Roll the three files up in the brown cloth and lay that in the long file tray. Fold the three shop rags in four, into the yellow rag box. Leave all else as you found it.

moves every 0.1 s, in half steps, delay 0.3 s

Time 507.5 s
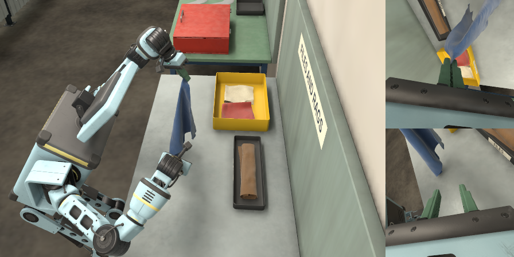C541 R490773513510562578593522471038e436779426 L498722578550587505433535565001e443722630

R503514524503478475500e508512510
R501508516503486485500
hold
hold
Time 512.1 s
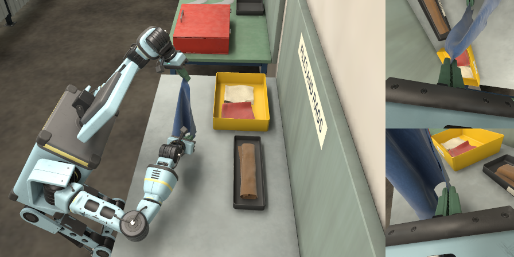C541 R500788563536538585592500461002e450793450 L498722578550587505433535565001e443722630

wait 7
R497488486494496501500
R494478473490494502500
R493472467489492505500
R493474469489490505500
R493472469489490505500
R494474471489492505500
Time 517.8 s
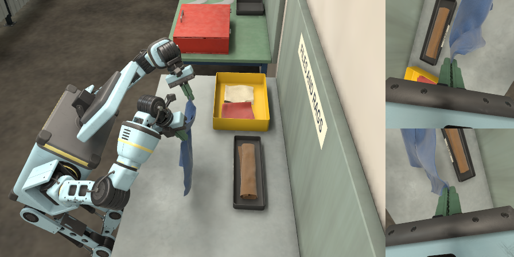C541 R496737505546586523588458479002e437739443 L501738565541585468409542495001e450735639

hold
hold
hold
hold
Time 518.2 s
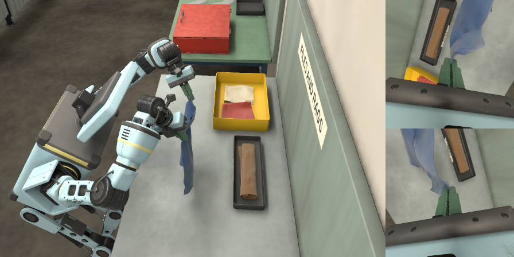C541 R496737505546586523588458479002e437739443 L501738565541585468409542495001e450735639

hold
hold
hold
hold
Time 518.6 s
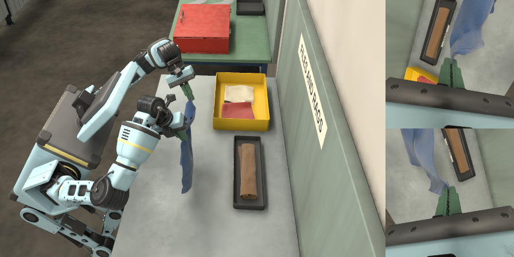C541 R496737505546586524588458479002e437739443 L501738565541585468409542495001e450735639

hold
hold
hold
hold
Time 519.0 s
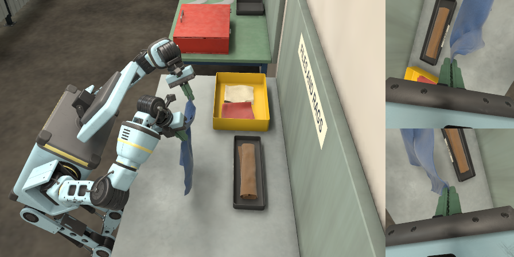C541 R496737505546586524588458479002e437739443 L501738565541585468409542495001e450735639

hold
hold
hold
hold
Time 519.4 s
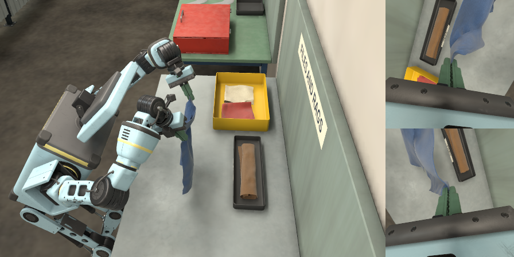C541 R496737505546586524588458479002e437739443 L501738565541585468409542495001e450735639

hold
hold
hold
R496494493496500501500 L497516488493502506500
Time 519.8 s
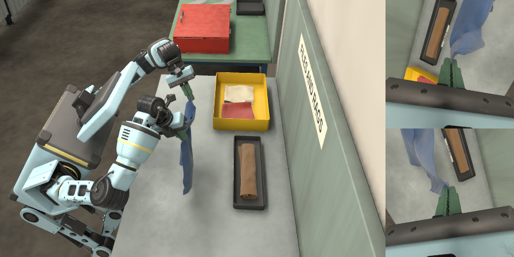C541 R496737505546586524588458479002e437739443 L501738565541585468409542495001e450735639

R495486487494500499500 L495532477488504509500
R497484484492502500500 L496538472488504509500
R496486482492502500500 L494536471486506509500
R494486483490500500500 L493534469486506509500
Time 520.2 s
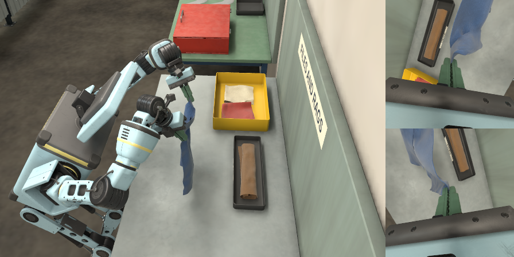C541 R496735503546586522588458480002e436738444 L501741562538585464408539494001e451738640

R495486485490500500500 L493534469486506509500
R495486489492500500500 L493534469486506509500e510526506
R495486489492500500500 L493534469486506509500e509522504
R495486489492502500500 L495534466488506509500
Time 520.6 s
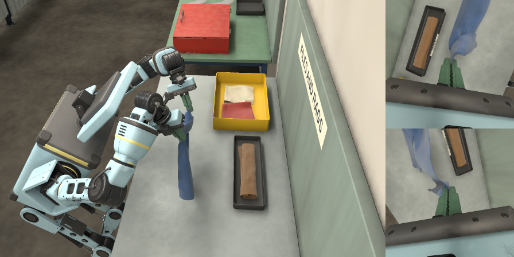C541 R495732500546588515588457483002e435735445 L499749555530583454405532495001e454744641

R495488489492502500500 L494534464488506509500
R495490489492500500500 L492532465486506509500
R496490491490500500500 L492532465486506509500
R496488491490500500500 L494532464486506509500
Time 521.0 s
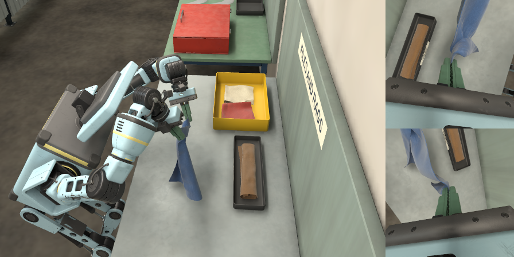C541 R494729497546588509588456484002e434732446 L498757548522580444403524496001e457750641

R496488491492500500500 L494530464486506509500
R496490493492500500500 L494530464486506509500
R494490493492500500500 L494532462488506509500
R495490495492502500500 L493532461488506509500e510526490
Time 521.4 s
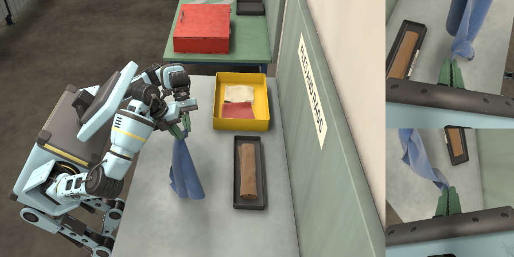C541 R493727495546589503588455488002e433730448 L497764540514575435401517499001e460757639

R495490495492502500500 L491530459486506509500
R495490497492500500500 L492532457486506509500
R495490497492500500500 L494536452486506509500
R495490497490500500500e488482511 L493536448486506509500
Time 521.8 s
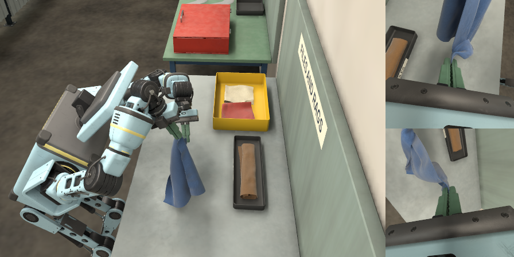C541 R491725494546589497588454490002e433728450 L495770532506569427401510502001e462763637

R496492499490500500500e486480509 L491534449488506509500
R496492499492500500500e490484508 L493526459488506509500
R498494498494500499500e491488506 L496516472487506507511
R500498498e495492503 L497508486
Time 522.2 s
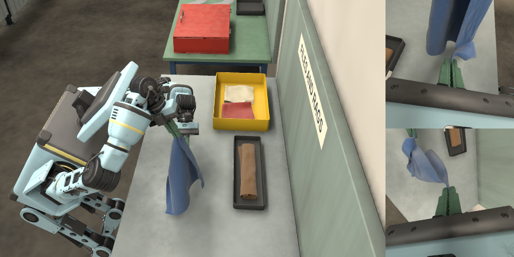C541 R491723493545589491588454493002e431725452 L493778521497561421400503506001e465772631

R500500500498500500500 L499504496498500502500
hold
L500500502500500500513
hold
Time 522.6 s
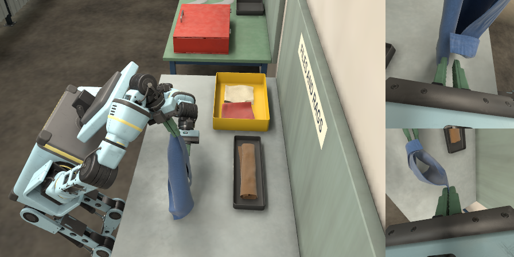C541 R490722493545588488589454494002e429723453 L492780517493556417400500509012e466776629

hold
hold
L500500502500500500505
L500500510
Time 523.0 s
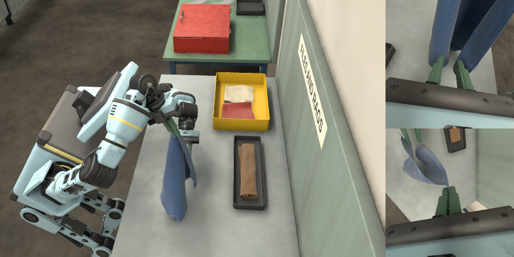C541 R490722493545588488589454494002e429723453 L492780517493556417400500509025e466776629

L501500522500500500504
L502498538e490502531
L504498554500500500505e485502544
L505498571e480506556
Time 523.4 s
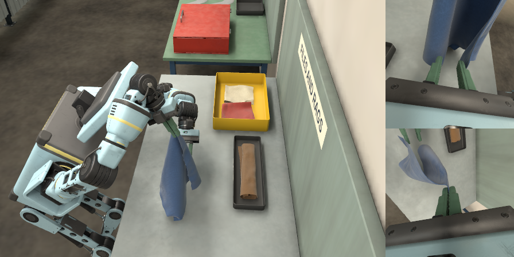C541 R490722493545588488589454494002e429723453 L492780519493556417400500509034e466776631

L506500574e479510552
L503498549e485504534
hold
L500502500
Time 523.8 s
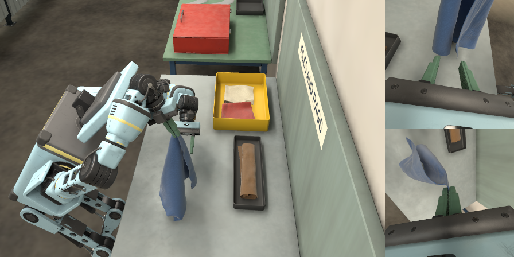C541 R490722493545588488589454494002e429723453 L494780534493556417400500508039e462778642

hold
hold
hold
hold
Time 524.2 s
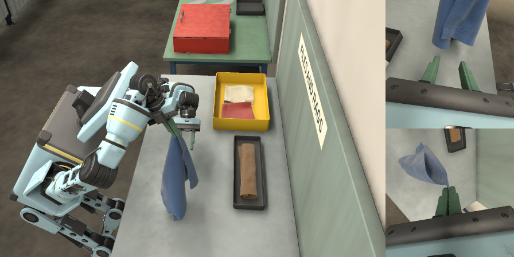C541 R490722493545588488589454494002e429723453 L494780535493556417400500509039e461778643

R498500502
hold
hold
hold
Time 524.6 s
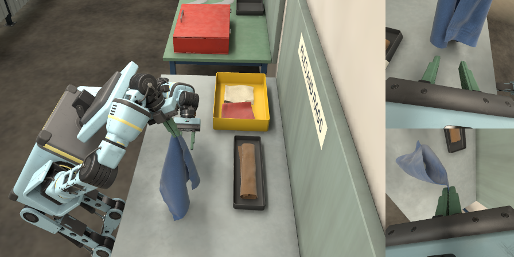C541 R490722493545588488589454494002e429723453 L494780536493556417400500509039e461778643

hold
hold
hold
hold
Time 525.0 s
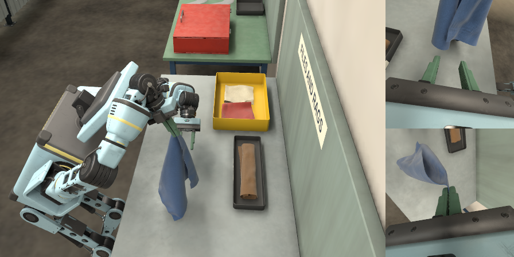C541 R490722493545588488589454494002e429723453 L494780536493556417400500509039e461778643

hold
hold
hold
hold
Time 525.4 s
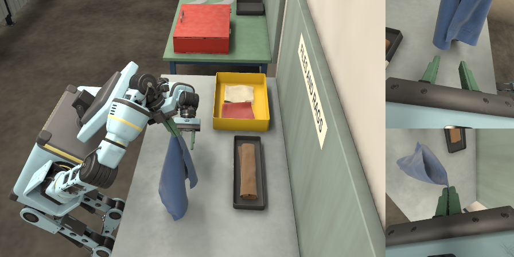C541 R490722493545588488589454494002e429723453 L494780536493556417400500509039e461778643

hold
hold
hold
hold
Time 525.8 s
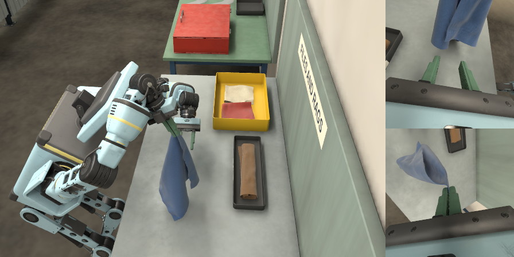C541 R490722493545588488589454494002e429723453 L494780536493556417400500509039e461778643

hold
R500498500
R500494500496494499500
R500488500492486500500
R500488500492484500500
R500490500492482500500
R500494500488478503500
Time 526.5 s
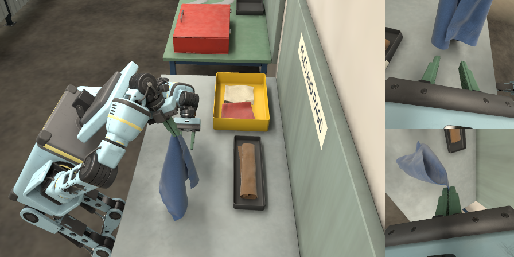C541 R490721493546588487589454498002e429722453 L494780536493556417400500509039e461778643

R500496500484472503500
R500498500482470504500
R500498500483470506500e494494501
R500498500483470506500
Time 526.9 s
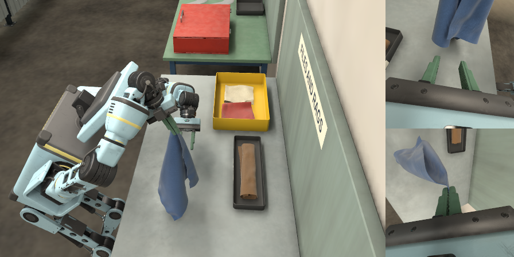C541 R490720493547588487588455516002e429722454 L494780536493556417400500509039e461778643

R500498500484468503500
R500500500484468503500
R500500500483470506500
R500500500483470506500
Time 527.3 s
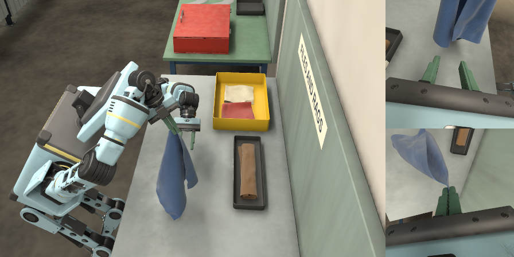C541 R490719493547587487583462542002e428721454 L494780536493556417400500509039e461778643

R500498502484470503500
R500498500484470503500
R500498500483470506500e494496501
R500500500483470506500
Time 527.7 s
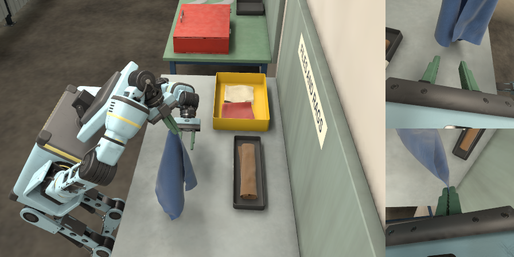C541 R490719493547588487571472564002e429722454 L494780536493556417400500509039e461778643

R500500500484470503500
R500500498484468503500
R500500498485470505500
R500500500491482504500
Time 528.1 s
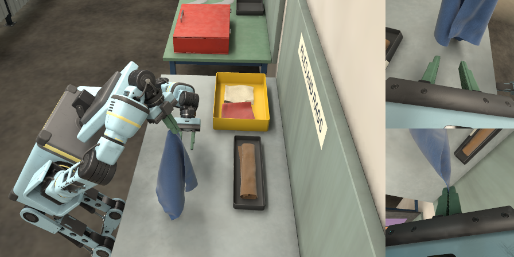C541 R490719494547587487555483582002e428721454 L494780536493556417400500509039e461778643

hold
hold
hold
R500502500
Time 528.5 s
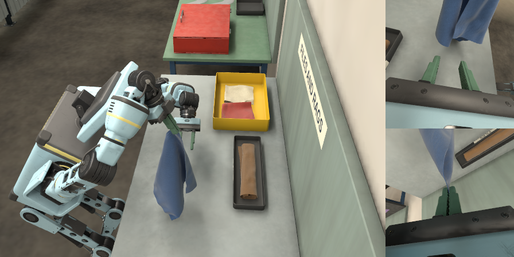C541 R490719493547588488540492591002e429721454 L494780536493556417400500509039e461778643

R500506500
R500510500
R500512500500500502500
R500516500
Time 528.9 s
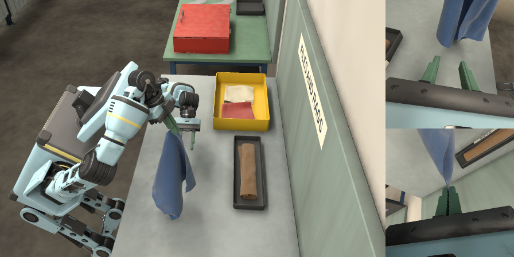C541 R490719493547588488540492591002e429722454 L494780536493556417400500509039e461778643

R500518500500500502500
R500512500
hold
hold
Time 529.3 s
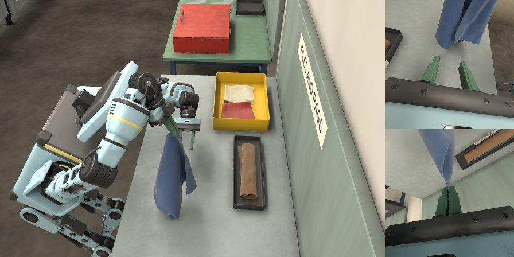C541 R490722493546588488541492591002e430723452 L494780536493556417400500509039e461778643

hold
hold
hold
hold
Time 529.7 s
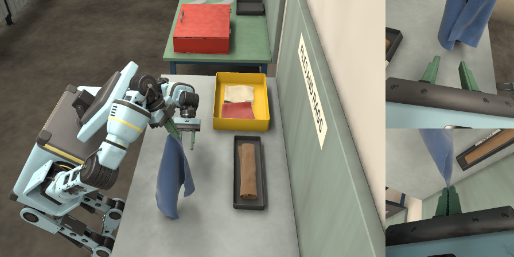C541 R490723493545588488540492591002e430724452 L494780536493556417400500509039e461778643

hold
hold
hold
hold
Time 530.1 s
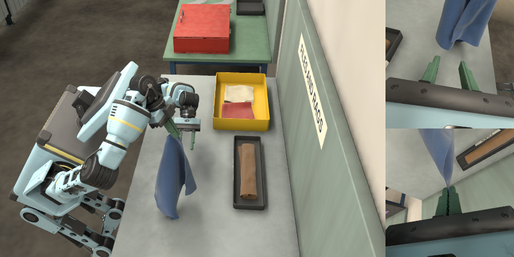C541 R490723493545588488541492591002e430724452 L494780536493556417400500509039e461778643

hold
hold
hold
hold
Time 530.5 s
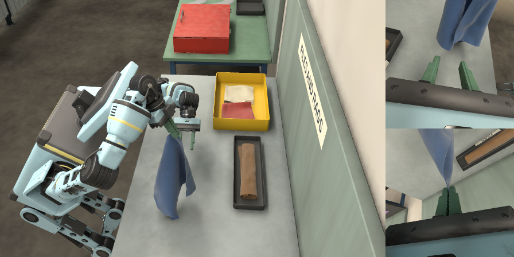C541 R490723493545588488541492591002e430724452 L494780536493556417400500509039e461778643

hold
hold
hold
hold
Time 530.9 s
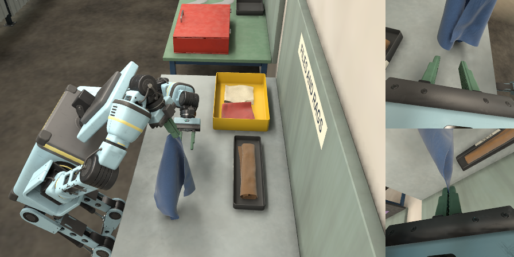C541 R490723493545588488540492591002e430724452 L494780536493556417400500509039e461778643

hold
hold
hold
hold
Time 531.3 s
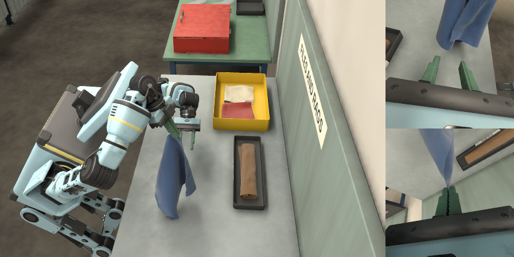C541 R490723493545588488540492591002e430724452 L494780536493556417400500509039e461778643

hold
hold
hold
hold
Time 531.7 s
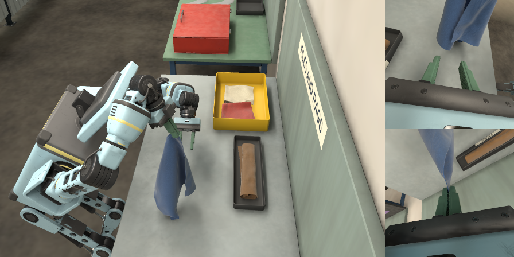C541 R490723493545588488541492591002e430724452 L494780536493556417400500509039e461778643

R502490500498498498500
R504482499495496497500e492486508
R506478501495494495500
R506478501497494495500
R506478499497494495500
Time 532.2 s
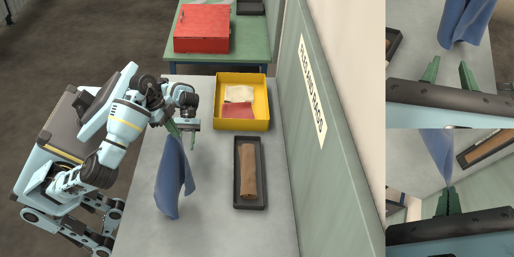C541 R491721493546588487539493592002e429722453 L494780536493556417400500509039e461778643

R506478499495496495500
R504478501495496495500
R504480501495496495500
R504488499497496497500
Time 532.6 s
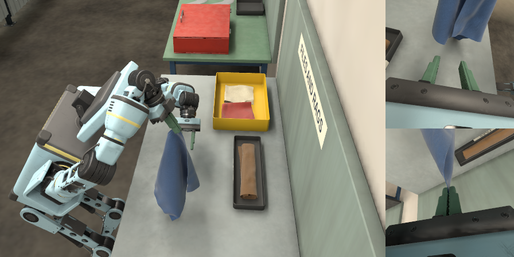C541 R492716493550585486535494593002e428720455 L494780536493556417400500509039e461777643

R502496500
hold
hold
hold
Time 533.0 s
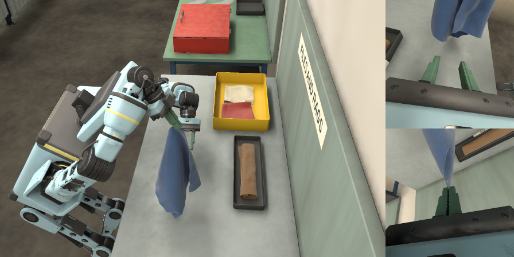C541 R493714493553584486533496594002e428719456 L494780536493556417400500509039e461777643

hold
hold
hold
hold
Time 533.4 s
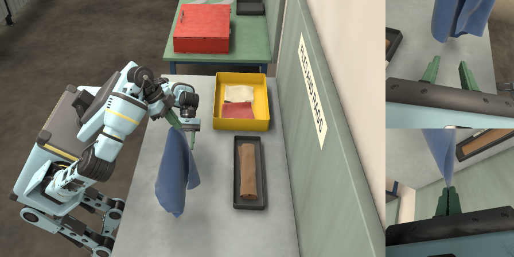C541 R493714493553584486533496594002e428719456 L494780536493556417400500509039e461777643

hold
hold
hold
hold
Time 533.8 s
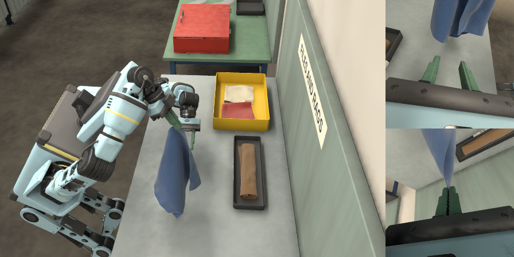C541 R493714493553584486533496594002e428719456 L494780536493556417400500509039e461777643

hold
hold
hold
hold
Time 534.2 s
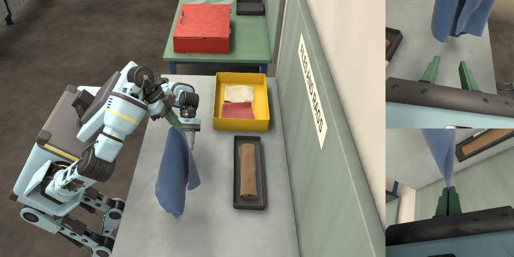C541 R493714493553584486533496594002e428719456 L494780536493556417400500509039e461777643

hold
hold
hold
hold
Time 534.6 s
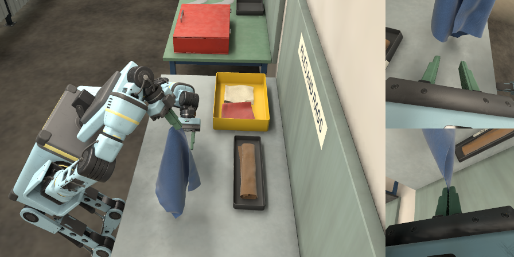C541 R493714493553584486533496594002e428719456 L494780536493556417400500509039e461777643

hold
hold
R498502500509496502500
R498502498517492504500
R497502497522490505500
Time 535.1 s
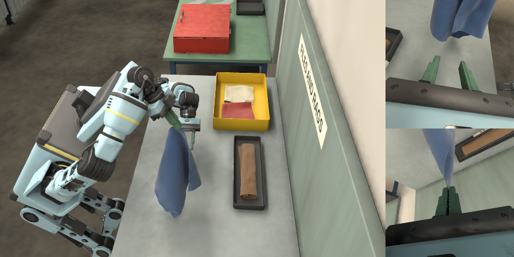C541 R493714493553584486533496594002e428719456 L494780536493556417400500509039e461777643

R496502499522490507500
R496504501522492505500
R498502500522492505500 L500500500
R498502500522490505500
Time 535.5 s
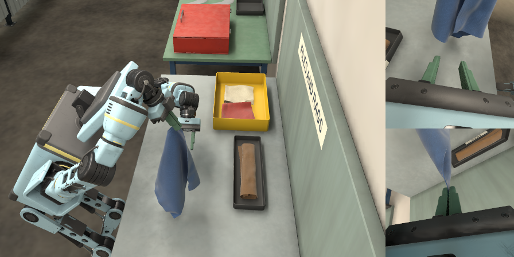C541 R492714493550587502527483595002e428722453 L494780535493556417400500509039e461777643

R498502502522490505500
R498502500519492510500
R496504501516492515500
R496506501512492516500
